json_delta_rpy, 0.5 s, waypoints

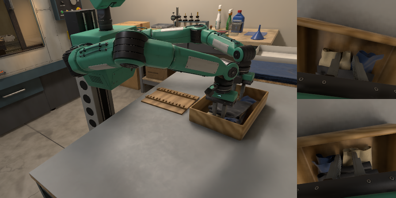R 690 -105 41, -1 -2 -100, -98 19 0, 25. L 737 118 44, 0 0 -100, 98 -19 0, 27. Base. Camera 784 -839 514, -45 76 -48, 88 48 -6

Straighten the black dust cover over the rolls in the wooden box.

{"right": {"position": {"x": 0.5, "y": -0.1, "z": -15.8}, "grip": 0.20}, "left": {"position": {"x": 0.1, "y": 0.6, "z": -15.5}}, "base": {"forward": 0.0, "left": 0.1, "turn_left": 0.0}}
